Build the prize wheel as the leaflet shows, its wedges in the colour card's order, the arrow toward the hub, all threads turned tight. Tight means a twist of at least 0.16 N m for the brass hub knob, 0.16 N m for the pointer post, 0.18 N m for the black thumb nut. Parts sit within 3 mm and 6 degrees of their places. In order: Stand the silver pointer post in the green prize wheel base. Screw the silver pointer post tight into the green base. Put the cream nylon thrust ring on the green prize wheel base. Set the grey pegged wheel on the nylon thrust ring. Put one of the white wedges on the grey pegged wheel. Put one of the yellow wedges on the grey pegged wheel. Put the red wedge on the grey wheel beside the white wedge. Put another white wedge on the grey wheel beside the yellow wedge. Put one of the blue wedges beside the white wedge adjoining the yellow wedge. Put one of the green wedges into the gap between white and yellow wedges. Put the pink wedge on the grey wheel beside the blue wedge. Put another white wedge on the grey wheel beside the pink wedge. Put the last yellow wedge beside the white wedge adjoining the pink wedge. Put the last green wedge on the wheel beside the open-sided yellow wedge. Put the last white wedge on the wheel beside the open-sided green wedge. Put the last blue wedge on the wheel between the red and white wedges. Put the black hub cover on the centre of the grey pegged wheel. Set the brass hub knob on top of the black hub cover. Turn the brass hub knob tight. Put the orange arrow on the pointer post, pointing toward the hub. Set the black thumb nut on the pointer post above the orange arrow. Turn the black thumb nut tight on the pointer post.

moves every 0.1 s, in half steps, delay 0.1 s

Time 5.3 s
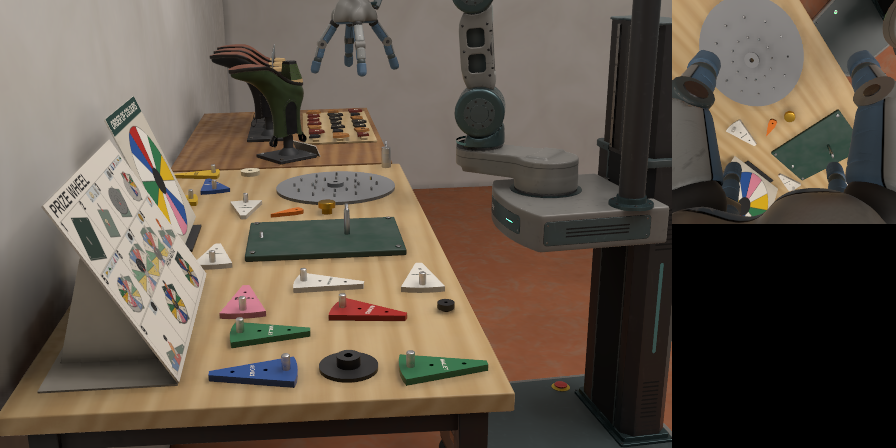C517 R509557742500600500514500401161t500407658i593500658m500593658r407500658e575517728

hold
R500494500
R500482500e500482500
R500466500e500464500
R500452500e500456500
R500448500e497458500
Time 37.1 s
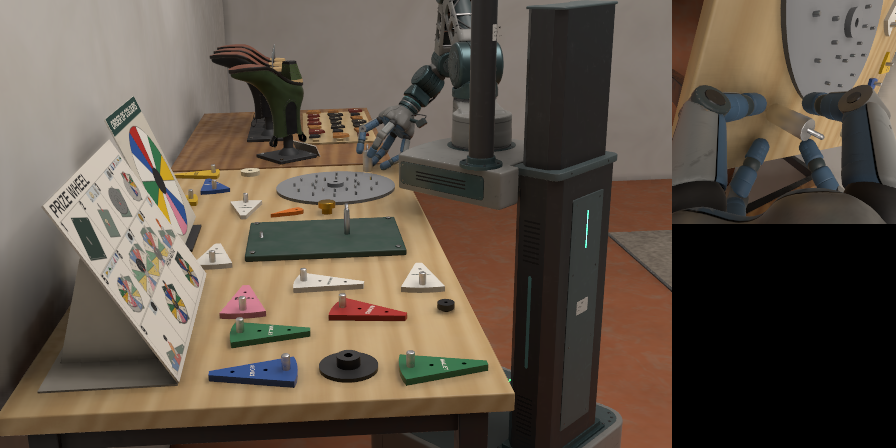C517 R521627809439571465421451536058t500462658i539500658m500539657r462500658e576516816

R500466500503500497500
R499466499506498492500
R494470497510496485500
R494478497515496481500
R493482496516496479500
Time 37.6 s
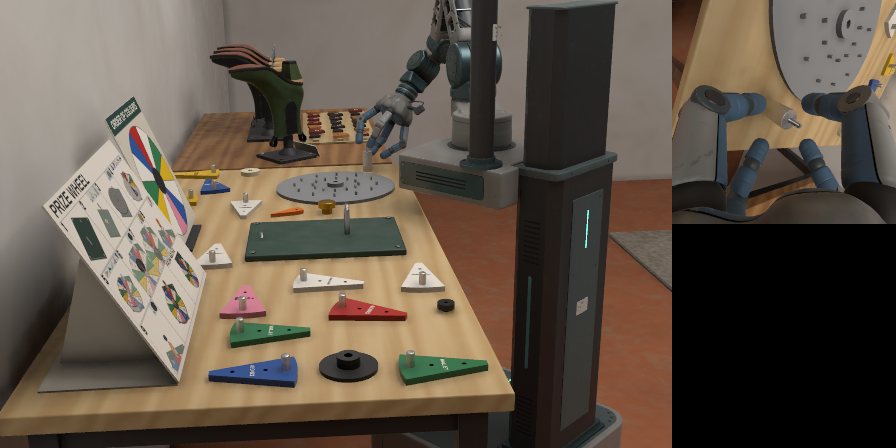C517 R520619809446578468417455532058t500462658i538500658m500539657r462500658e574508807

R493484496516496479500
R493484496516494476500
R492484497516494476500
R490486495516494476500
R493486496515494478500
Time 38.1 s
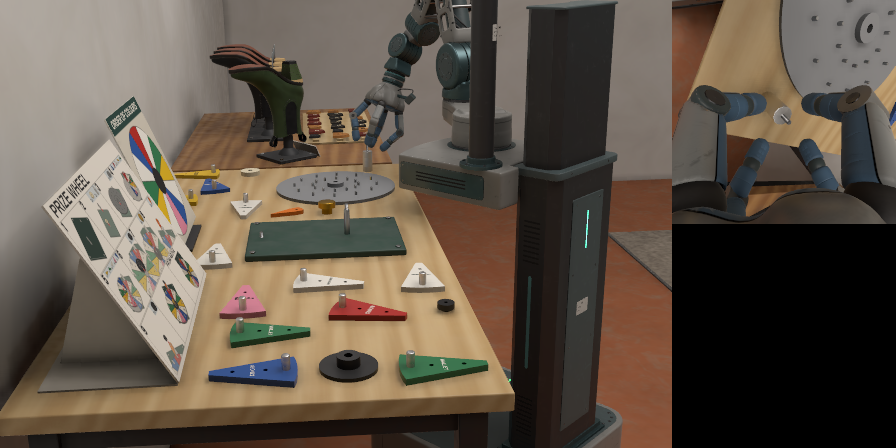C517 R519615808464591479408469522058t500462658i538500658m500539657r462500658e568500789

R493486496515494478500
R492486497516496476500
R490486495516496476500
R490484495515494478500
R493486496513494476500
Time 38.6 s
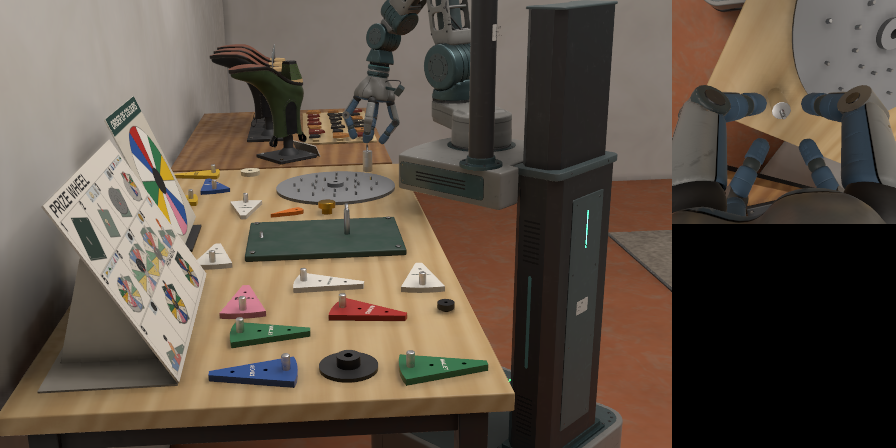C517 R518612807485598491402486515058t500462658i538500658m500539657r462500658e563497777

R493486496515494475500
R493488496512496481500
R494494497507498490500
hold
hold
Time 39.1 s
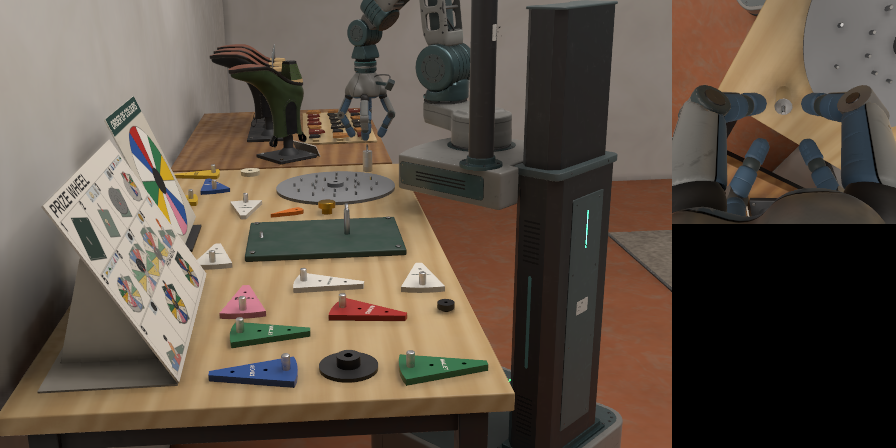C517 R517609807500600500401500511058t500462658i538500658m500539657r462500658e558497771

hold
R500504500t500505500i495500500m500491500r505500500
R500506500
R501510499t500505500i495500500m500496500r506500500
R501514499t500505500i495500500m500496500r506500500
R501518499t500503499i496500499m500497499r504500499
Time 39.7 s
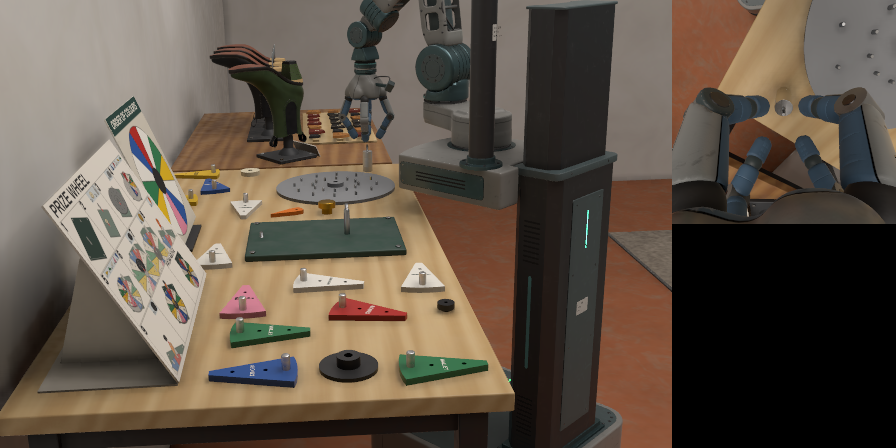C517 R517611807500600500401500511047t500466658i534500658m500532657r466500658e557497772

R500522500t500506498i490500497m500490497r509500497
R500534500t500502499i497500499m500498499r503500499
R500548500t500505499i493500498m500494498r508500498
R500546500t500499501i500500501m500501501r500500501
R500534500t500502499i495500499m500496499r504500499
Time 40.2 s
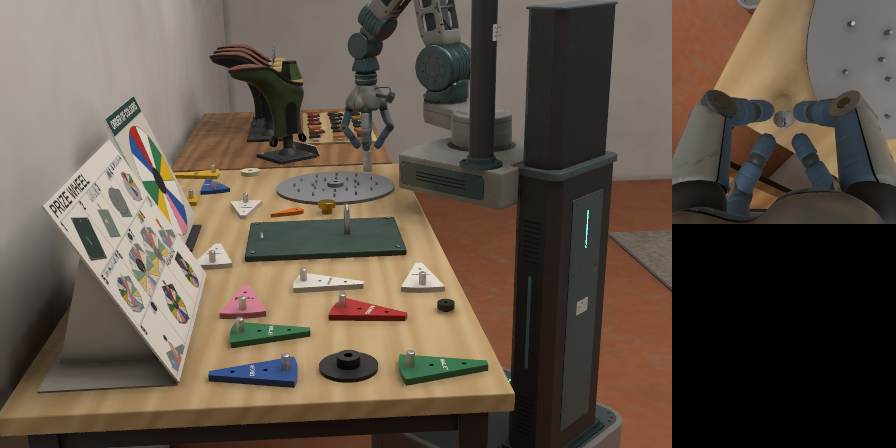C517 R517619806500600500401500511035t500472656i526500656m500526656r474500656e552498776

R501520499500500500500t500497501i504500502m500505502r495500502
R500512500t500498501m500504502
R500506500
hold
hold
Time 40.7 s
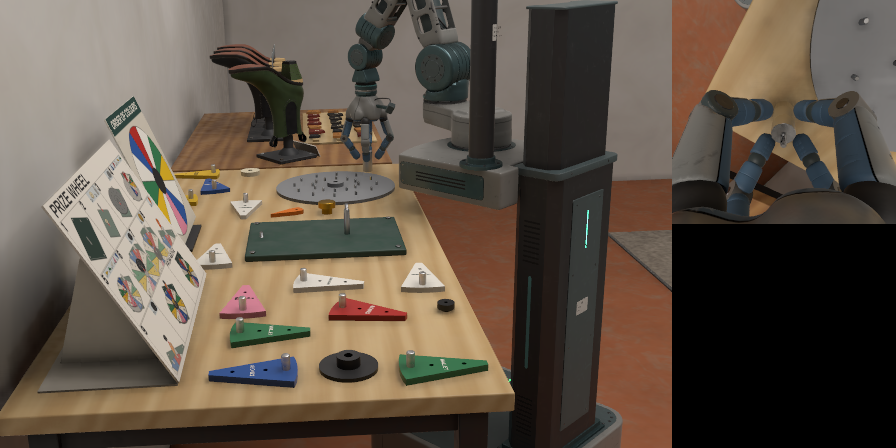C517 R517624806500600500401500511039t500471657i528500657m500528657r472500657e548500780

Ri501500500
Rt500505500i495500500m500495500r505500500
hold
Rt500505500i495500500m500495500r505500500
Rt500505500i495500500m500495500r505500500
Rt500505500i495500500m500495500r505500500
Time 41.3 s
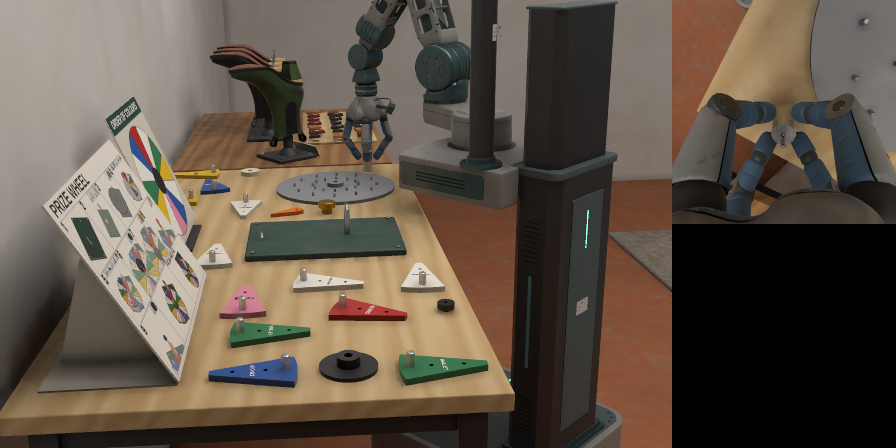C517 R517624806500600500401500511030t500476657i524500658m500524658r476500658e548500780

Rt500505500i495500500m500495500r505500500
Rt500501500i495500500m500495500r505500500
Rt500503498i495500497m500495497r505500497
Rt500509495i486500493m500486493r514500493
Rt500515493i479500488m500479488r521500488
R500496500t500515493i478500488m500478488r522500488
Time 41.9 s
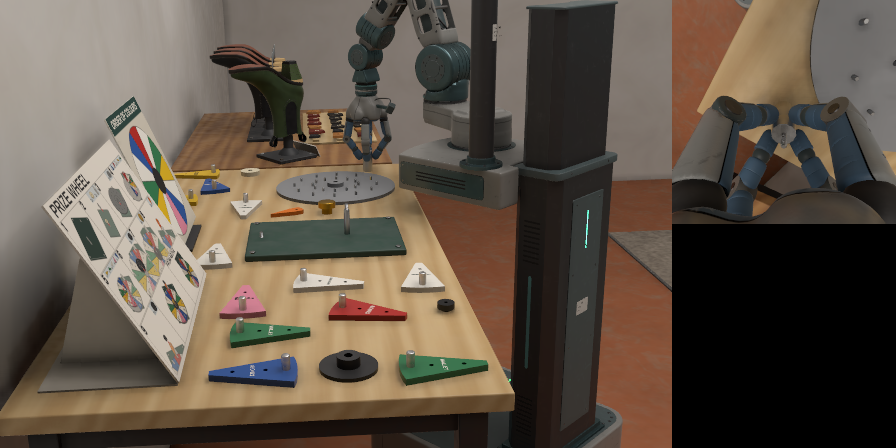C517 R517624806500600500401500511022t500479657i520500657m500520657r479500658e548500780

R500480500500498500500t500514493r522500488
R497464494500490500500
R490456471500474500500
R479458446500456500500
R467468418500438500500e528492465
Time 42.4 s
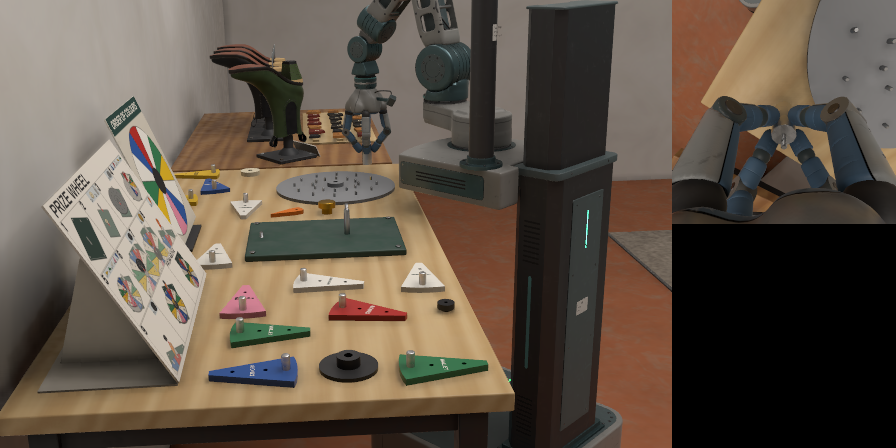C517 R516618804500600500400500502020t500480657i519500657m500520657r480500657e552498775

R459476398499426499500e523498481
R457484387499418499500e512500489
R453490380497416500500e496504490
R453494377499416501500e481504485
R454496378499416501500e467504476
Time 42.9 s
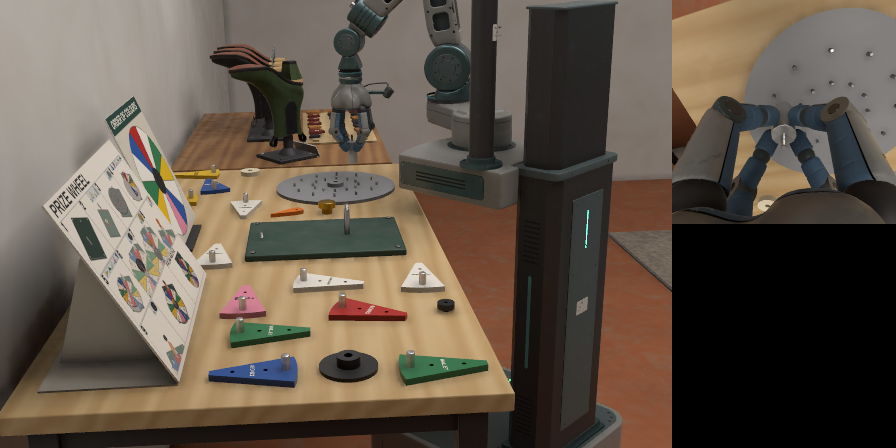C517 R505612778500600500421500439020t500480657i519500657m500520657r480500657e556497769

R454496378499416501500e456504468
R451496378499416499500e450506462
R451496378499418499500
R453496380499418501500
R453496380499416501500
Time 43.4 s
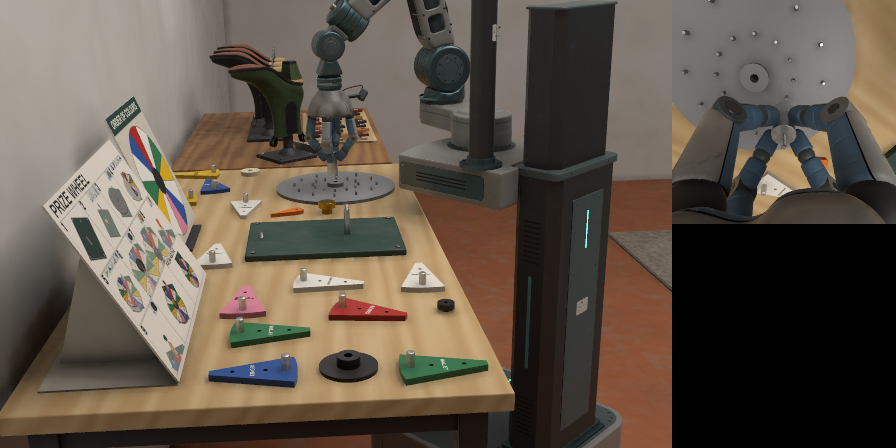C517 R492611745501600500487500401020t500480657i519500657m500520657r480500657e544499760

R456496380499416501500
R453496380499418501500
R453496380499418501500
R453496380500416500500
R454496381500416500500
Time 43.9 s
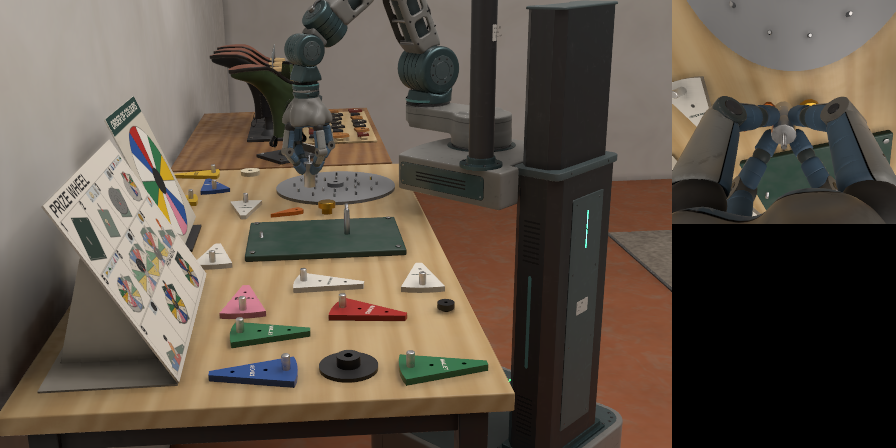C517 R479610713500600500560500420020t500480657i519500657m500520657r480500657e529502743

R454496381499418501500
R454496381499418501500
R453496380499416501500
R454496381499418501500
R459498395499426501500
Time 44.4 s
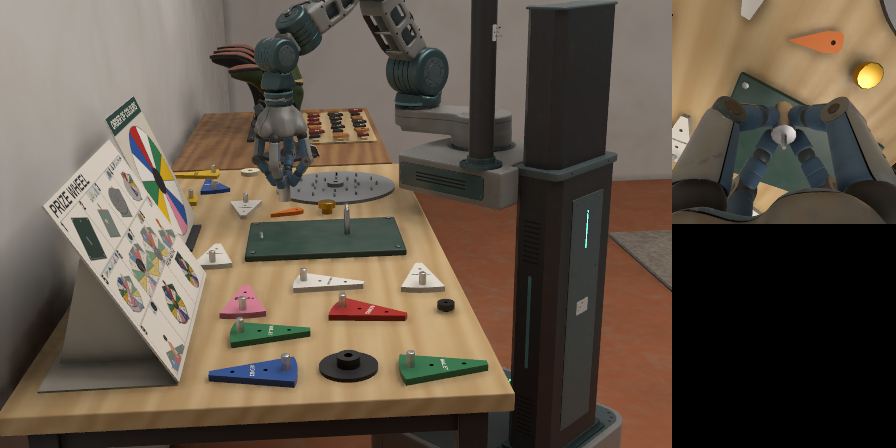C517 R467609681501600500599499484020t500480657i519500657m500520657r480500657e514510722

R466498411499438501500
R474496434497452503500
R482496451499466501500
R490498471499480501500
R493500481499488501500
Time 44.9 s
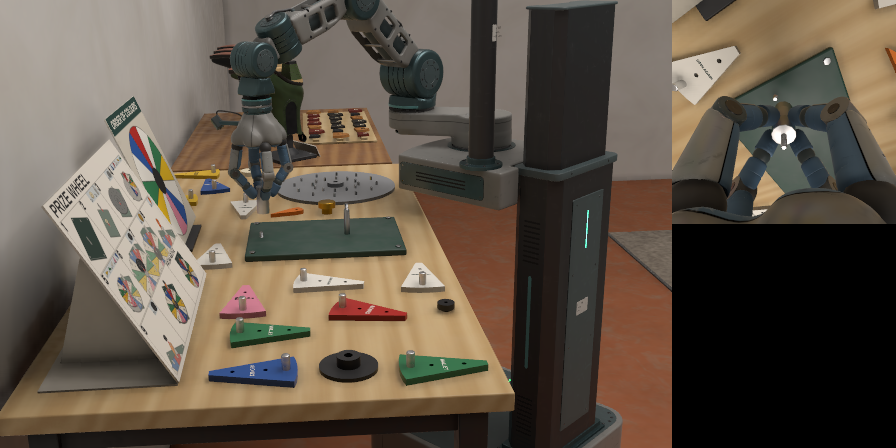C517 R458609660501600500593499536020t500480657i519500657m500520657r480500657e506518707

hold
R499498499
hold
hold
R501500501
R503504503
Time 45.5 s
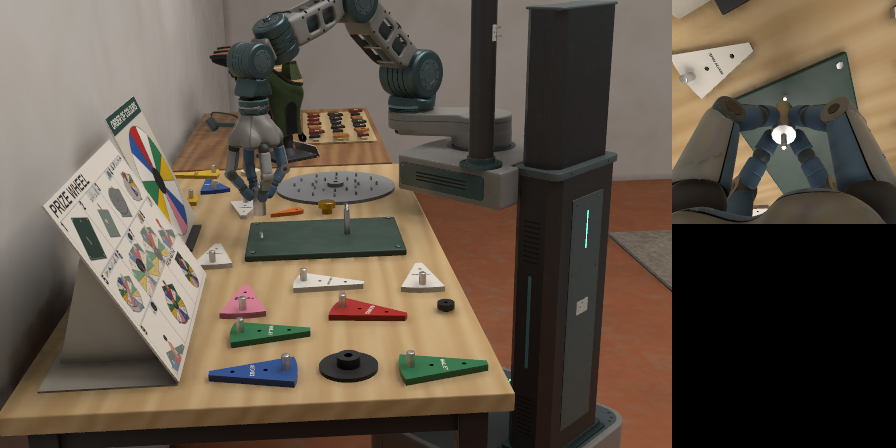C517 R457609657500600500591500541020t500480657i519500657m500520657r480500657e505519705

R501508504
R500510503
R500510500
R500510500
R501510501t500513494m500478488
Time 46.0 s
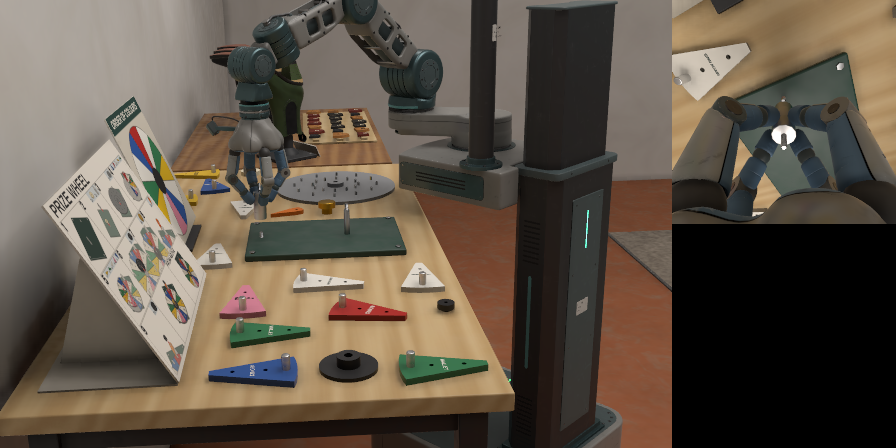C517 R457611658500600500591500541020t500480657i519500657m500520657r480500657e505519705

R501510501
R500512500
R500512500
R500510500
R500510500
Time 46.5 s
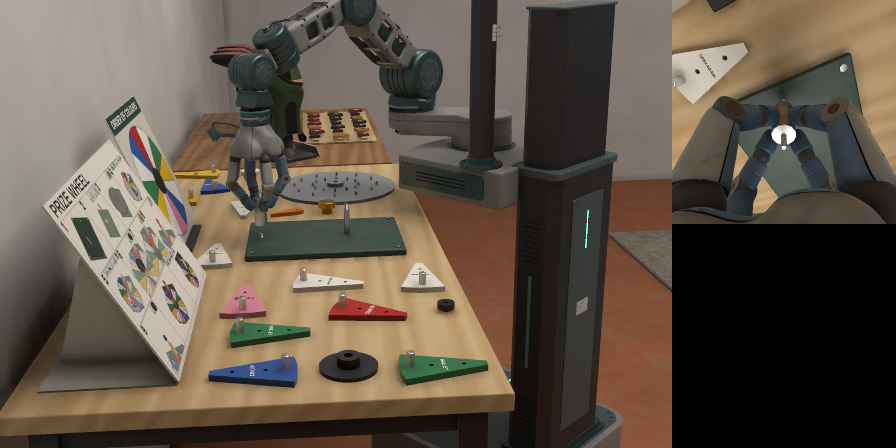C517 R457614658500600500591500541020t500480657i519500657m500519657r480500657e505520704

R500510500
R501512501
R501512501
R500510500
R500508500
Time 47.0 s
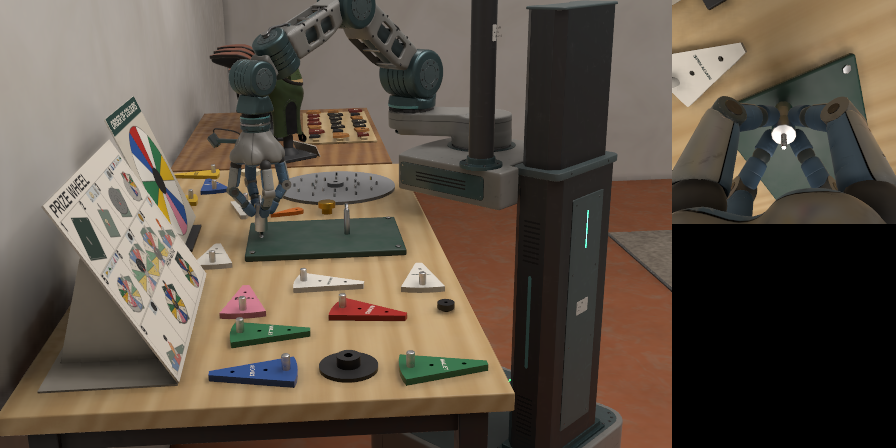C517 R458618658500600500591500541020t500480657i519500657m500519657r480500657e504521704

R500508500
R500510500
R500510500
R500508500
hold
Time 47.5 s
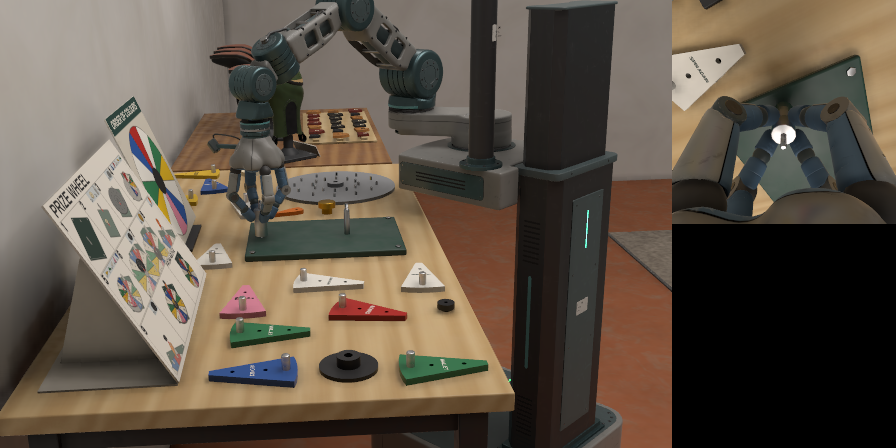C517 R457620658500600500591500541020t500480657i519500657m500519657r480500657e503523703

R501504501
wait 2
R501504501500522500500
R501504501500550500500
R501504501500582500500
R501504501501604499500
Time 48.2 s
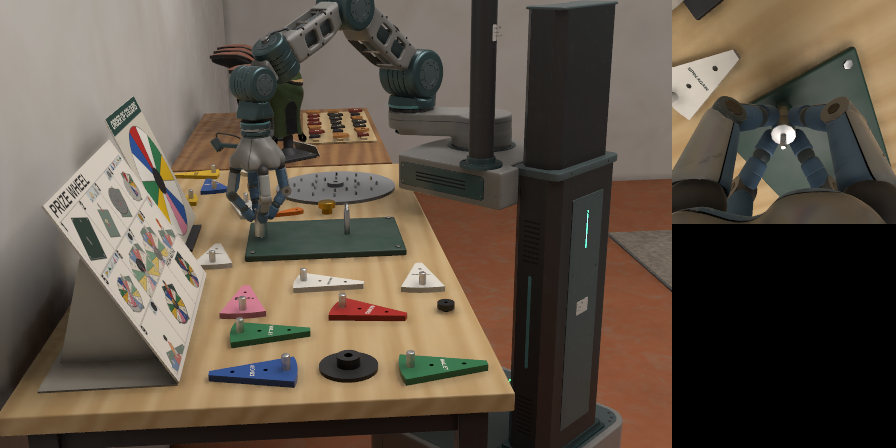C517 R457620658500600499597500525020t500480657i519500657m500519657r480500657e503522703

R501504501501614499500e499504499
R501504501501618499500
R501504501500618500500
R501504501500618500500
R501504501500618500500
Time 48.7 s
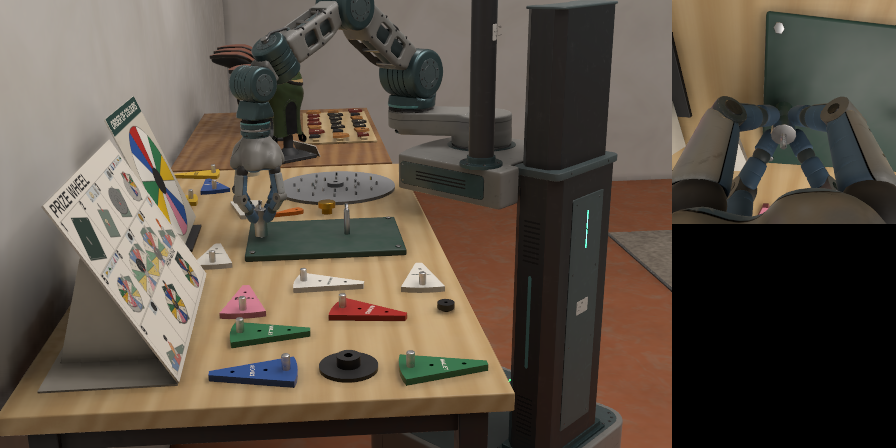C517 R457620658500600500573500432020t500480657i519500657m500519657r480500657e503522703

R501504501500618497500
R501504501500618497500
R501504501500618500500
R501504501500618500500
R501504501501618499500
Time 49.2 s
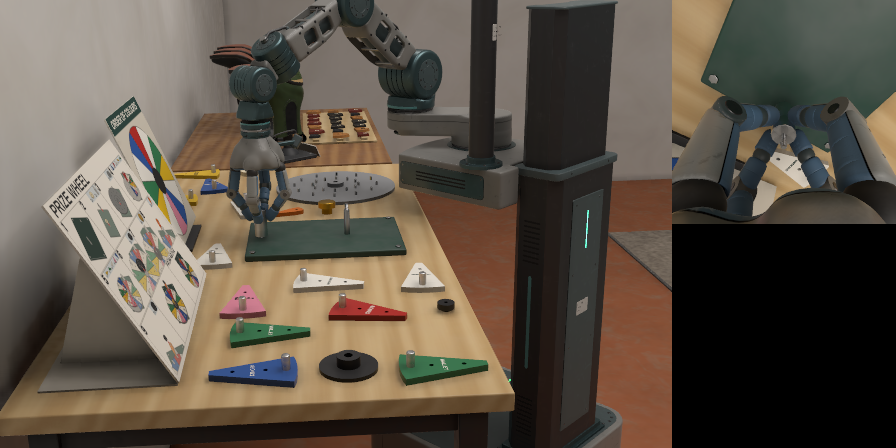C517 R457620657500600500475499403020t500480657i519500657m500519657r480500657e503520701

R501504501500618497500
R503504503499618499500
R503504503500618500500
R503504503501618499500
R503504503501618499500
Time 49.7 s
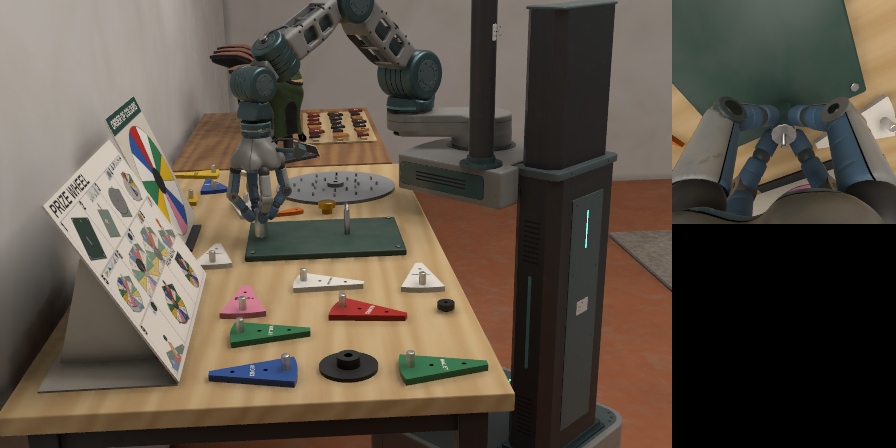C517 R457620657499600499403499476020t500480657i519500657m500519657r480500657e503518700

R503504503499618499500
R503504503499618499500
R503504503500618500500e500500497
R501504501501618499500
R501504501500618500500
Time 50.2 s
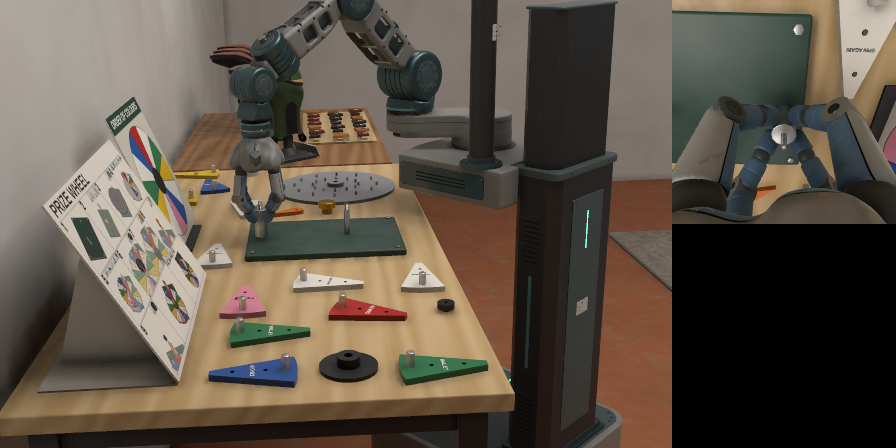C517 R457620658500600500432500574020t500480657i519500657m500519657r480500657e503517699

R501504501500618500500
R503504503500616500500
R501504501499604499500
R501504501499586499500
R501504501500552500500
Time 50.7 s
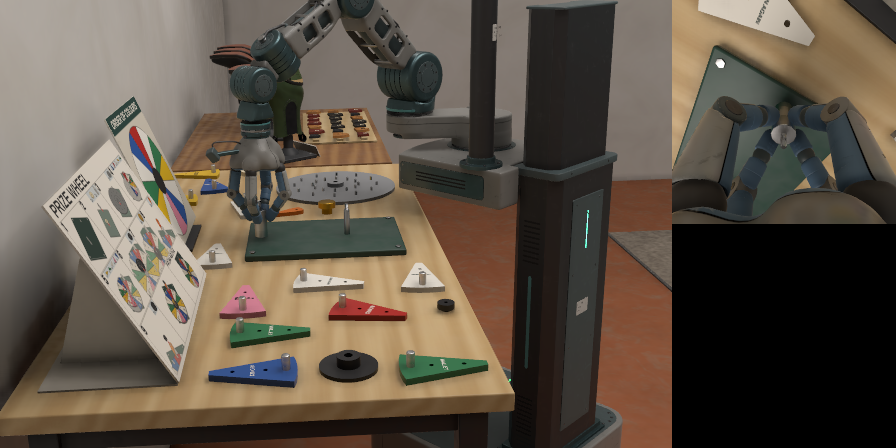C517 R457620658500600500529501596020t500480657i519500657m500519657r480500657e503516697

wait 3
R500500500
hold
Rt500512494i478499487r522499487
hold
Rt500508497i487499493m500486493r514499493
R501504501500496500500t500501499i498500499m500498499r502500499
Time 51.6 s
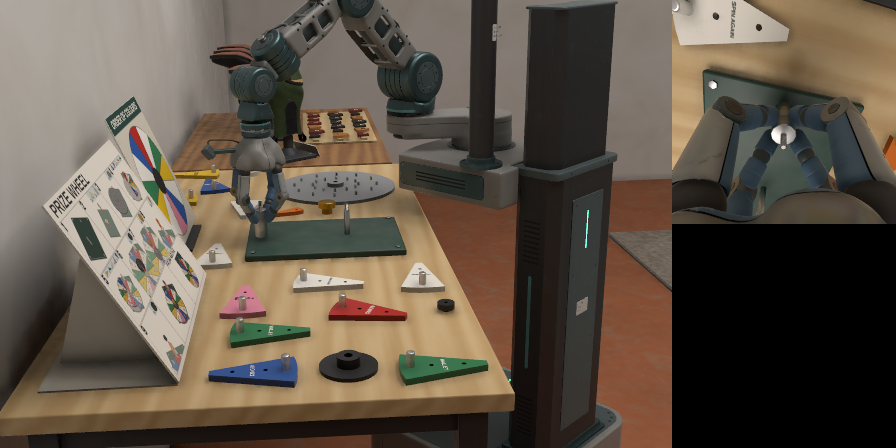C517 R457620658500600500549500587020t500480657i519500657m500519657r480500657e504515697

R501504501500486500500t500498500i502500500m500502500r498500500
R501504501500466500500t500496500i504500500m500504500r496500500
R501504501501442499500i503500500
R503502500500412500500m500502500
R500500500500392500500m500501500
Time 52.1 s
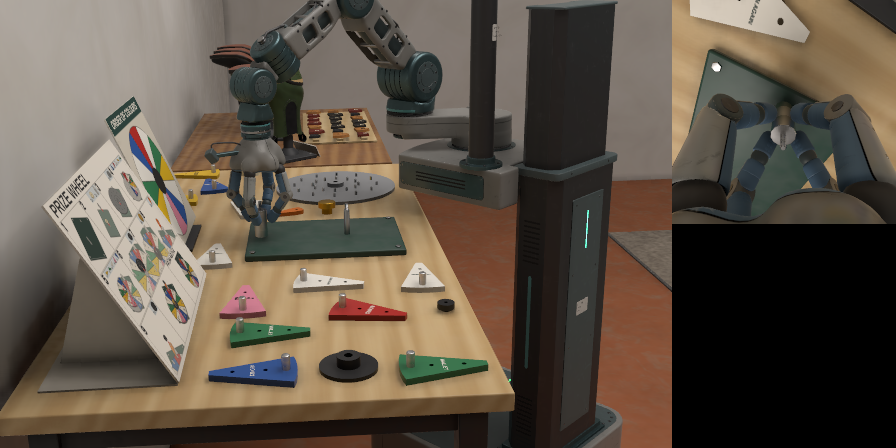C517 R457621658500600500519500598028t500476657i523500657m500523657r476500657e503516697

R499500501500382500500i501500500m500501500
R500500500500382500500
R500500500500382500500i501500500m500501500r499500500
R501498501500382500500m500501500
R500500500500382500500t500499500
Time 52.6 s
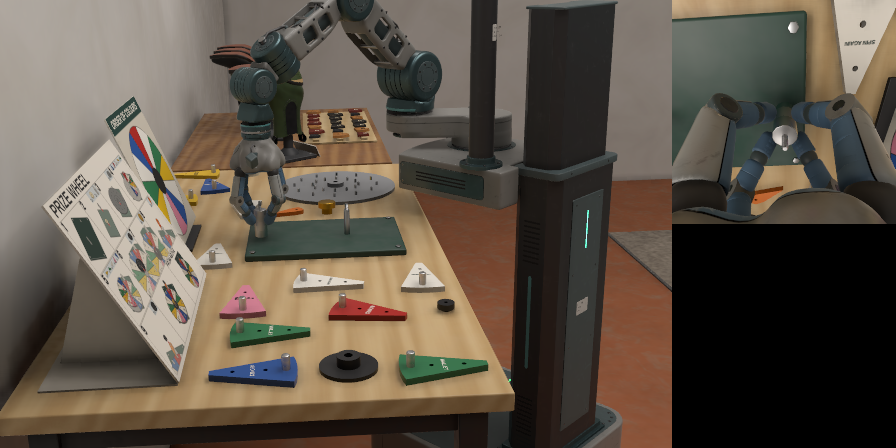C517 R457621658500600500423500563030t500476657i524500657m500524657r476500657e503517698

R500500500500382500500
R500500500500382500500
R500500500500382500500
R500500500500382500500
R500500500500382500500
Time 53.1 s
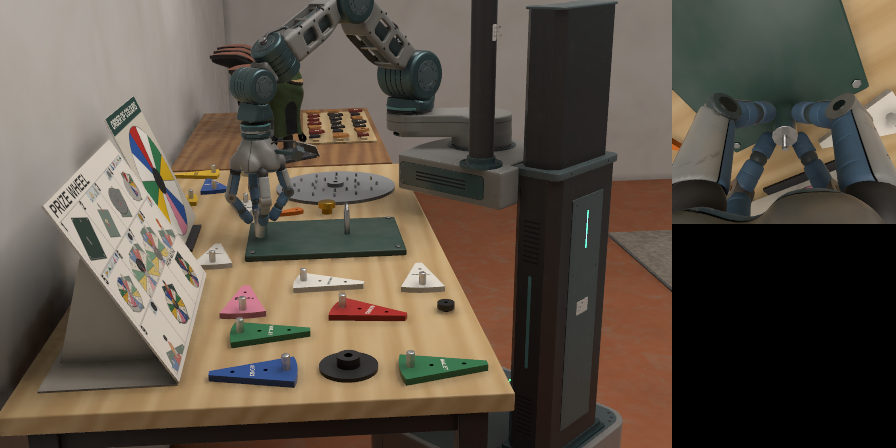C517 R457621658500600500408500461031t500475657i525500657m500525657r475500657e503519700

R501500501500382500500
R500500500500382500500
R500500500500382500500
R501500499500382500500
R500498500500382500500
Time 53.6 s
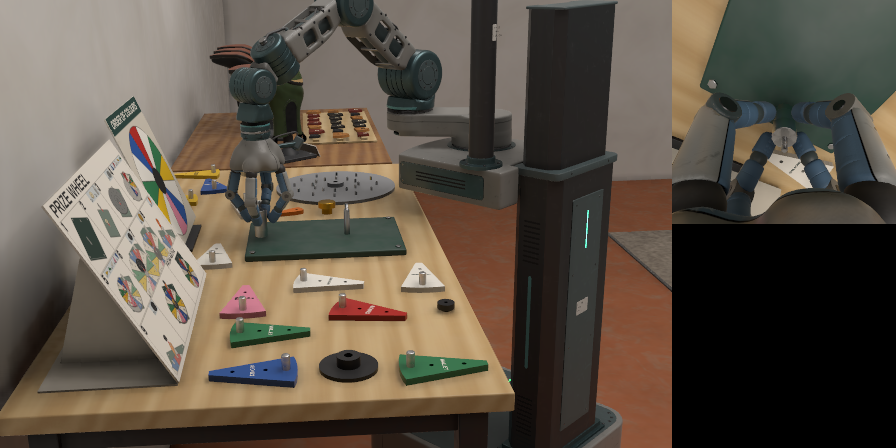C517 R457621658500600500491500400031t500475657i525500657m500525657r475500657e503520701

R500498500501380501500
R501500501501380501500
R501500501500382500500e503508509
R500500500500382500500
R500500500500382500500
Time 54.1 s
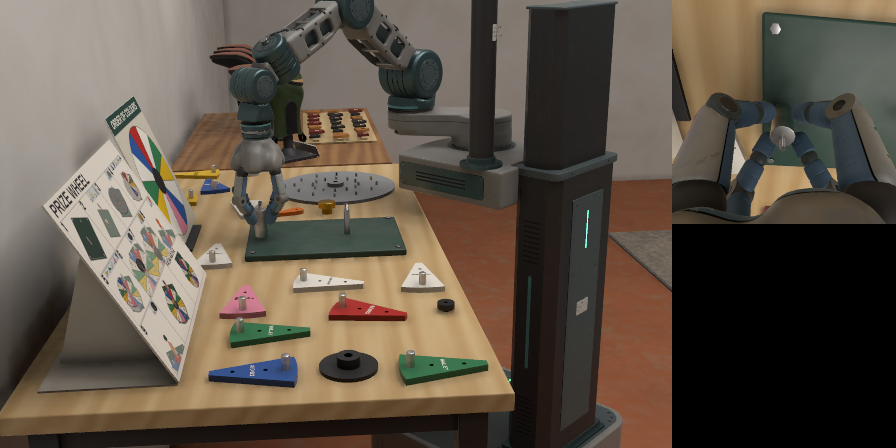C517 R458621658500600500584500447031t500475657i525500657m500525657r475500657e503522702

R501500499500382500500
R501500501500388500500
R499500501500402500500
R500500500500424500500
R500500500500460500500
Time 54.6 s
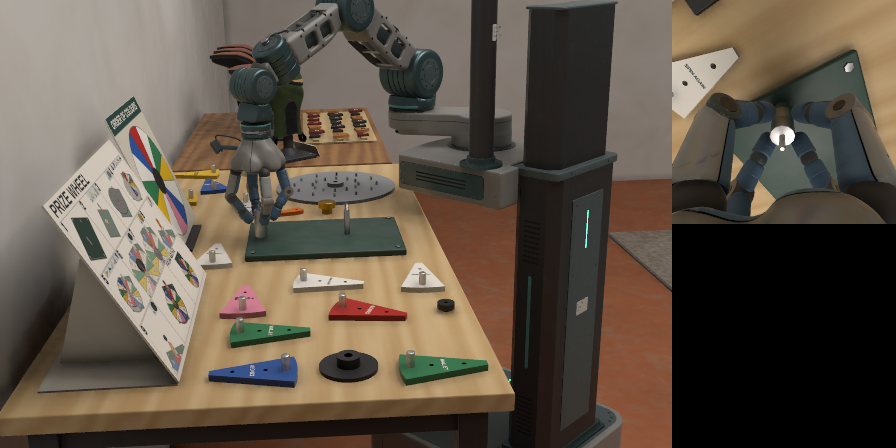C517 R457621658500600500591500541031t500475657i525500657m500525657r475500657e503523703

hold
hold
hold
R500500500500504500500t500504500i495500500m500496500r504500500
R500500500500506500500
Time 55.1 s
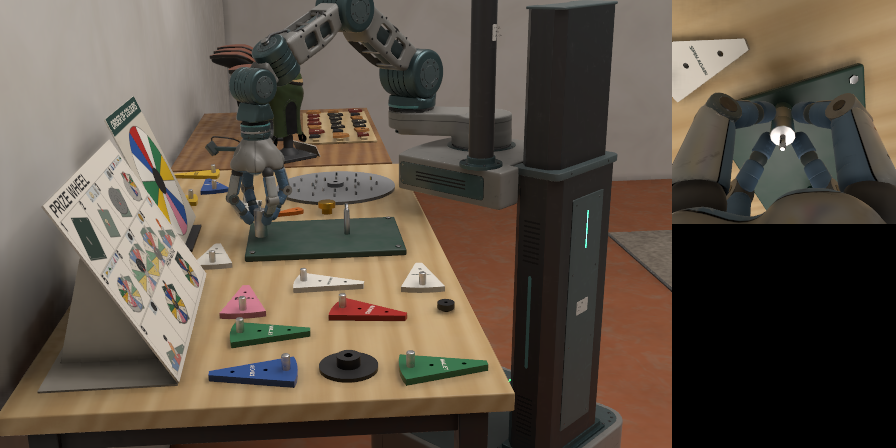C517 R457621658500600500586500550031t500475657i525500657m500525657r475500657e503523703

R500500500500512500500t500504500m500496500r504500500
R500500500500520500500t500499500i495500500m500496500r504500500
R501500501500538500500i500500499m500495500r499500500
R501500501500558500500t500501499i498500499m500499499r501500499
R500500500499584501500t500508497i490500495m500492495r510500495
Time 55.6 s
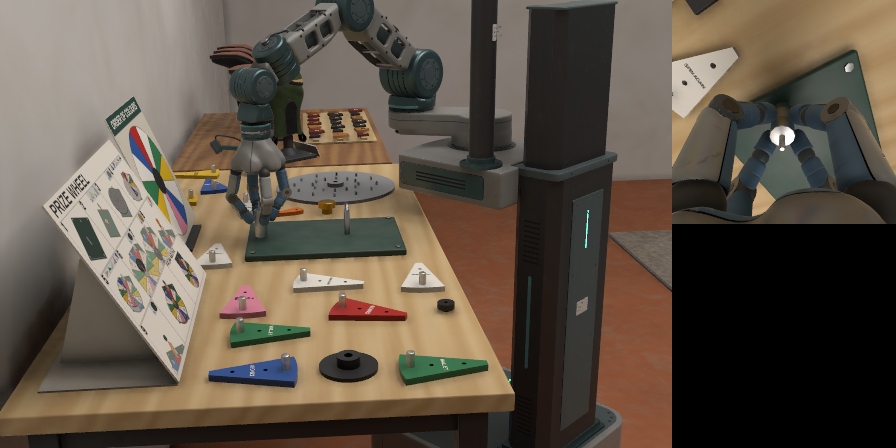C517 R458621658500600500596500529024t500476657i521500658m500519658r477500658e503523703

R499500499500604500500t500513495i482500491m500484491r519500491
R500498500500614500500t500515493i478500488m500478488r523500488
R500498500500616500500e500500500
R500498500500618500500
R499498501500618500500
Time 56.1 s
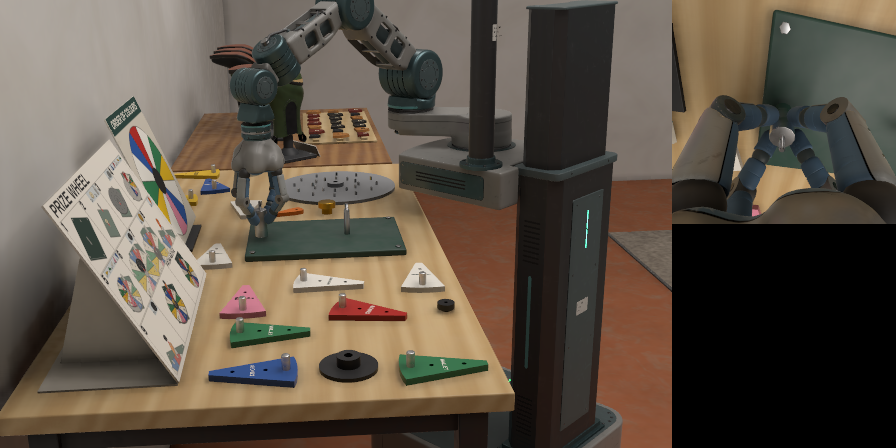C517 R458621658500600500578500438020t500479656i518500656m500518656r479500657e503522702

R499498501500616500500
R499498501500616500500
R500498503500616500500
R500498503500616500500
R500498503500616500500
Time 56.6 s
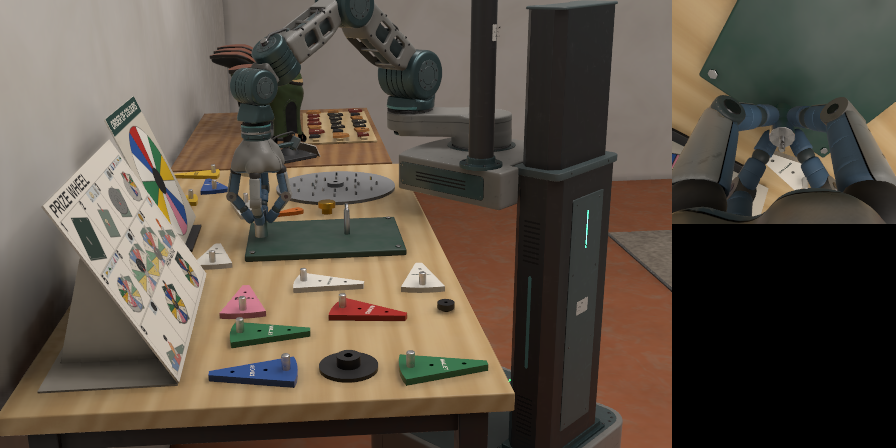C517 R458621657500600500483500401020t500480656i518500656m500518656r479500657e503521701

R501498504500618500500
R501498504500618500500
R501498504499616499500
R501498504499616499500i479501489r522501488
R503498506501616499500i479501489r522501488
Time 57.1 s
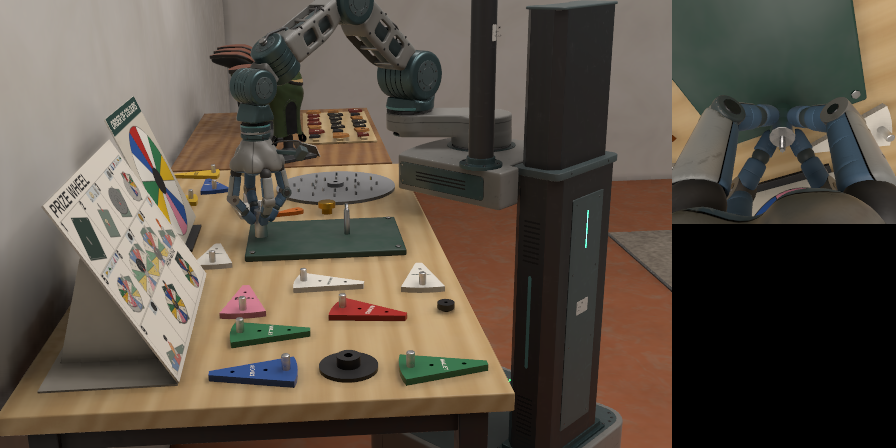C517 R457621657500600500405499467020t500480656i518500657m500518656r479500657e503519700

R504498504501616499500i479501489r522501488
R504498504500616500500i479502488r522502488
R504498504500616500500i479502488r522502488e501498501
R506498503500616500500i479502488m500480489r522502488
R506498503500616500500i479502488r522502488
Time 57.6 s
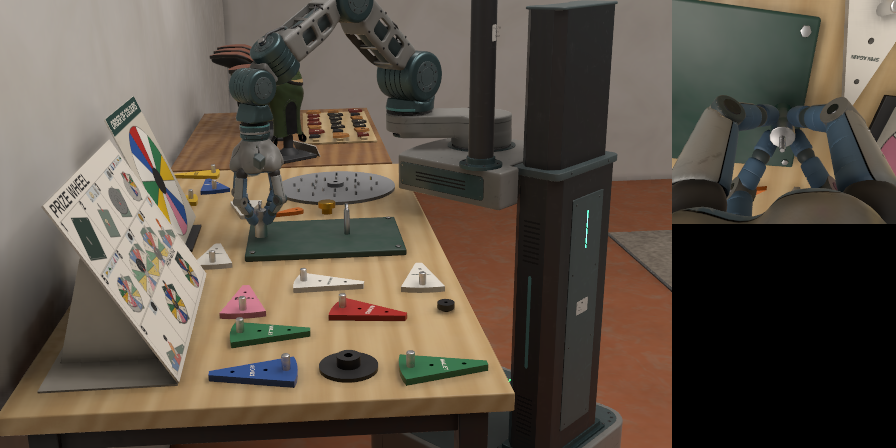C517 R457621657500600500426500567020t500479656i518500657m500518656r479500657e503518698

R506498503500616500500i479502488r522502488
R504498502499616499500i479502488r522502488
R504498502499614499500i479502488r522502488
R506498500501602499500i479502488r522502488
R504498499501582499500i479502488r522502488
